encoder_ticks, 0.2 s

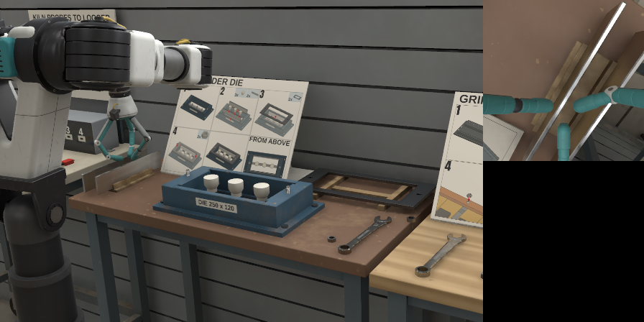R joints 78 -4 -91 76 77 -87 -3, 559 199 898, 0 -1 -100, 11 99 -1, 26, tips 0 -20 168, 17 10 168, -17 10 168. Torso joints 412. Base. Camera -872 -963 1467, 83 47 -30, 47 -88 -6
2936,2003,1016,2916,2926,1058,2011,26,0,-20,168,17,10,168,-17,10,168,412,0,0,2048

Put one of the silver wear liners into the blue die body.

2923,1999,1006,2903,2917,1070,2000,27,0,-20,168,17,10,168,-17,10,168,412,0,0,2048
